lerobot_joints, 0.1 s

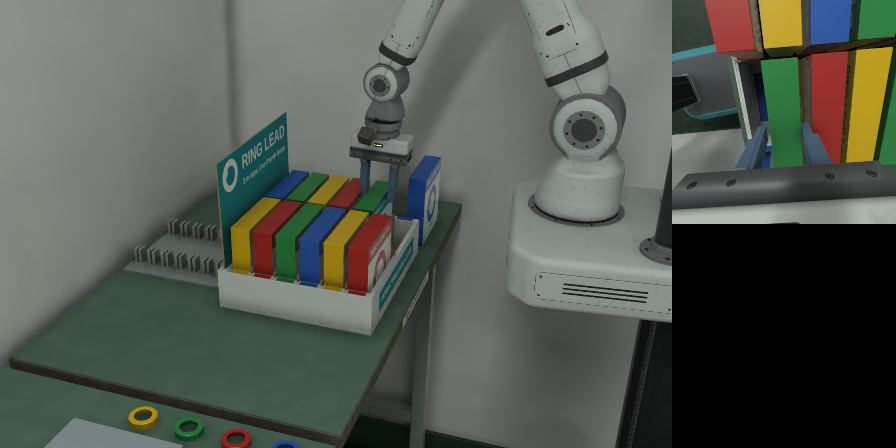R joints 9 22 136 1 20 -94, 425 -59 150, 5 0 -100, 99 -11 5, 41. Torso joints 579. Base. Camera 191 1380 772, 19 -88 -43, -98 -22 1
{"j1.pos": 9.4, "j2.pos": 21.7, "j3.pos": 135.9, "j4.pos": 1.1, "j5.pos": 19.7, "j6.pos": -94.1, "grip.pos": 38, "t1.pos": 579.0, "forward.pos": 0.0, "left.pos": 0.0, "turn_left.pos": 0.0}

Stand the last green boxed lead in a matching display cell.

{"j1.pos": 9.6, "j2.pos": 17.1, "j3.pos": 135.5, "j4.pos": 0.9, "j5.pos": 24.9, "j6.pos": -94.1, "grip.pos": 49, "t1.pos": 579.0, "forward.pos": 0.0, "left.pos": 0.0, "turn_left.pos": 0.0}
